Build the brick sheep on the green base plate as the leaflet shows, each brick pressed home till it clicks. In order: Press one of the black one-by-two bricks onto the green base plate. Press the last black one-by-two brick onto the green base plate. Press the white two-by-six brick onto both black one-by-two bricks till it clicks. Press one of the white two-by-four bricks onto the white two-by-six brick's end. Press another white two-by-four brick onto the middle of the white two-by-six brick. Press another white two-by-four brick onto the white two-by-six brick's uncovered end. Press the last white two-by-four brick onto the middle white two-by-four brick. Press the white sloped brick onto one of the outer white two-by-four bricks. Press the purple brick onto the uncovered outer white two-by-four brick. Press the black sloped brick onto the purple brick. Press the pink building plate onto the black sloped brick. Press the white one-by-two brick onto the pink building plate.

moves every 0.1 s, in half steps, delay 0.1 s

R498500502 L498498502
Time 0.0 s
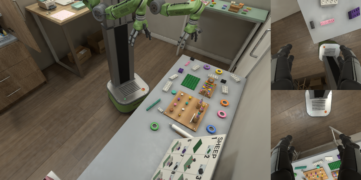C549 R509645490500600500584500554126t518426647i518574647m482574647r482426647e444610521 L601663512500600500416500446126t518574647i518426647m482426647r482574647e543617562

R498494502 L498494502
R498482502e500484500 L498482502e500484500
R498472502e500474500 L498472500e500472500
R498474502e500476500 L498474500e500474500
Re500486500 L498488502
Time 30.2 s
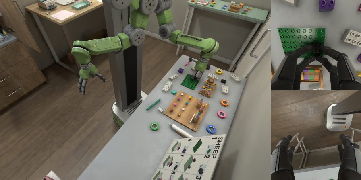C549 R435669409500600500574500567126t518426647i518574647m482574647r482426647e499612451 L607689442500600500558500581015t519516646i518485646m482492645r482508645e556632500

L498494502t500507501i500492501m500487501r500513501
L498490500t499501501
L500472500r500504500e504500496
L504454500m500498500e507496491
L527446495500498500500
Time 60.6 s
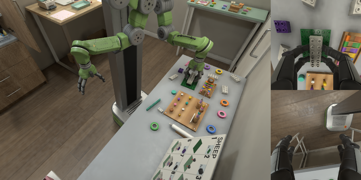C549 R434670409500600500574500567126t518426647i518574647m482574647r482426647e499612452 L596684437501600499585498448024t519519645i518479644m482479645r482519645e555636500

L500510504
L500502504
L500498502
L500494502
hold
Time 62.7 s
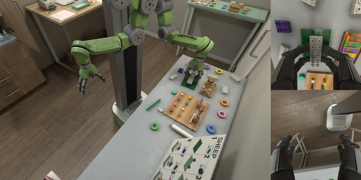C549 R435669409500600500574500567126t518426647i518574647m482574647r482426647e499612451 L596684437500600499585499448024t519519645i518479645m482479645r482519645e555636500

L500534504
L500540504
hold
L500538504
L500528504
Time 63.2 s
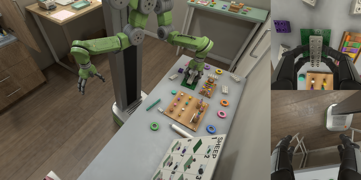C549 R434670409500600500574500567126t518426647i518574647m482574647r482426647e499612452 L596684437501600498585498448024t519519645i518479644m482479645r482519645e555636500

L500518504
L500510502
L500502502
L500498502
L500494502498498502500
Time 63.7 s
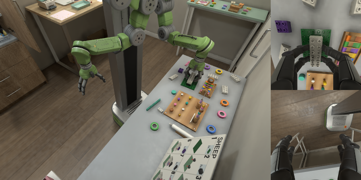C549 R435669409500600500574500567126t518426647i518574647m482574647r482426647e499612451 L596683437499600499585500448024t519519645i518479645m482479645r482519646e555636500

hold
hold
hold
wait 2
L500504502t500483493i500525490m500525490r500475489
L500508502t500499500i500501500m500501500r500499500
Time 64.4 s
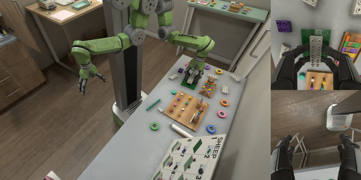C549 R435669409500600500574500567126t518426647i518574647m482574647r482426647e499612451 L596683437499600498586500449025t519520645i518479645m482479645r482519646e555636500

Lt500501500i500499500m500499500r500501500
L498506502t500502500i500499500m500499500r500501500
Lt500502500i500499500m500499500r500501500
L500502502t500502500i500498500m500498500r500501500
L500498502t500507500i500493500m500493500r500508500
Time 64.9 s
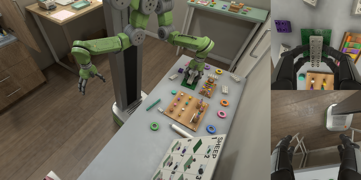C549 R435669409500600500574500567126t518426647i518574647m482574647r482426647e499612451 L596684437499600498586500449031t519523646i518476646m482476646r482523646e555636501

L498494500t500507501i500493501r500509500
L498494500i500495501r500507500
L500492502m500498501
L500480502
L500470502
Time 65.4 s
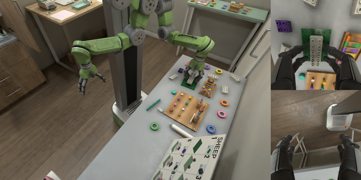C549 R435669409500600500574500567126t518426647i518574647m482574647r482426647e499612451 L596682437499600498586500449045t519530646i518470647m482469646r482531646e555635500

L500464500t500501500
L500464502
L500478502
hold
hold
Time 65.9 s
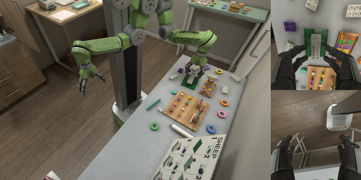C549 R435669409500600500574500567126t518426647i518574647m482574647r482426647e499612451 L597675437499600498586500449045t519531646i518470647m482469647r482531646e556633499

B499500500
B491501499
B477504499
B463506498
B457506498
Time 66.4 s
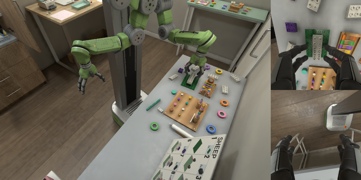C549 R432670413500600501574500567126t518426647i518574647m482574647r482426647e494612459 L594675441498600499586501449046t519531646i518470647m482469647r482531646e550633507

B460506498
B470505498
B486502499
hold
hold
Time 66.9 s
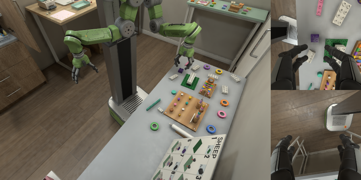C549 R421669431501600499575500566126t518426647i518574647m482574647r482426647e486612471 L582674457499600497585499448046t519531646i518470647m482469647r482531646e544633517

L505504489
hold
hold
hold
hold
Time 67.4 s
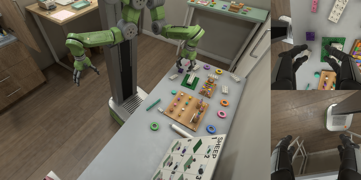C549 R423669428500600500575500567126t518426647i518574647m482574647r482426647e487612470 L584675454499600498585500448046t519531646i518470647m482469647r482531646e544633517

hold
hold
L525498489
L548492483502500500500
L567488479502498498500
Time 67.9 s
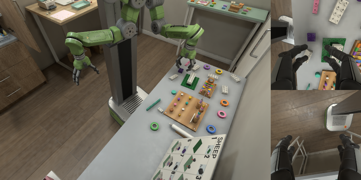C549 R423669428500600500575500567126t518426647i518574647m482574647r482426647e486612470 L586674454499600498585500448046t519531646i518470647m482469647r482531646e545633516

L577488480
L564502483502500498500
L546514487
L523512494
hold
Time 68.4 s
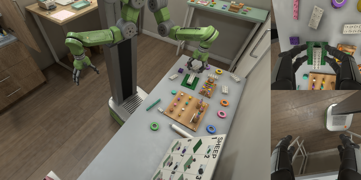C549 R423669428500600500575500567126t518426647i518574647m482574647r482426647e486612470 L604675448499600501586501448046t519531646i518470647m482469647r482531646e556631504

L498498502
hold
hold
hold
hold
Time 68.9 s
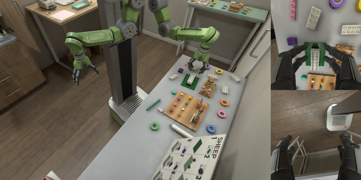C549 R422669428500600500575500567126t518426647i518574647m482574647r482426647e486612470 L604675448499600501586501449046t519531646i518470647m482469647r482531646e556631505

Lt500495500i500505500m500506500r500496500
hold
Lt500495500i500505500m500506500r500495500
Lt500495500i500505500m500506500r500496500
Lt500495500i500505500m500506500r500496500
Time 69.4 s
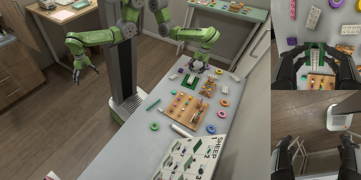C549 R423669428500600500575500567126t518426647i518574647m482574647r482426647e487612470 L604675448499600501586501449035t519526646i518475647m482475647r482527646e556631505

Lt500495500i500505500m500506500r500496500
Lt500495500i500505500m500506500r500496500
Lt500495500i500505500m500506500r500496500
Lt500495500i500505500m500506500r500496500
Lt500495500i500505500m500506499r500496500
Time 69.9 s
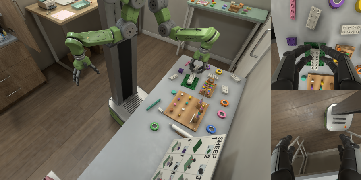C549 R423669428500600500575500567126t518426647i518574647m482574647r482426647e487612470 L604675448499600501586501449019t519517646i518482647m482484647r482521646e556631505

Lt500495500i500505500m500506499r500496500
Lt500495500i500505500m500505500r500496500
Lt500495500i500505500m500504500r500496500
Lt500495500i500505500m500504500r500496500
Lt500495500i500505500m500505500r500496500
